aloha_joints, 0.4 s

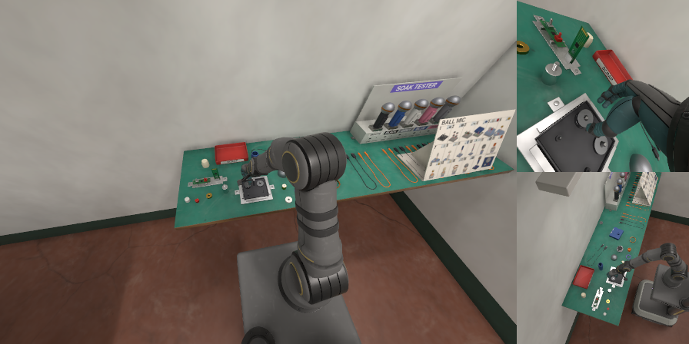R joints -4 25 7 120 14 0 -18, 496 107 845, -3 1 -100, 97 24 -2, 41, tips 13 12 105, 20 66 106, 6 66 105. Torso joints 523. Base. Camera 15 145 1490, 62 -12 -78, -18 -98 0
[-0.076, 0.430, 0.127, 2.093, 0.244, 0.001, -0.310, 0.51, 0.013, 0.012, 0.105, 0.020, 0.066, 0.106, 0.006, 0.066, 0.105, 0.523, 0.000, 0.000, 0.000]

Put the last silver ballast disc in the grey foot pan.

[-0.082, 0.427, 0.119, 2.090, 0.652, 0.009, -0.718, 0.51, 0.013, 0.012, 0.105, 0.020, 0.066, 0.106, 0.006, 0.066, 0.105, 0.564, 0.000, 0.000, 0.000]
